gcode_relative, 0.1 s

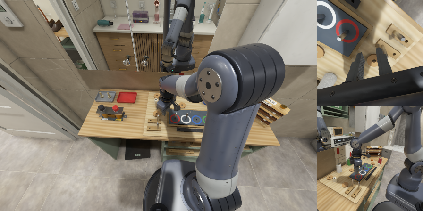R 403 218 136, 1 0 -100, -88 47 -1, 26. Base. Camera 12 171 718, 58 14 -80, 23 -97 0

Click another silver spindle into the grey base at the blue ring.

G91 G1 X-2.8 Y11.8 Z-3.7 A-0.2 B0.3 C2.0 S25.9
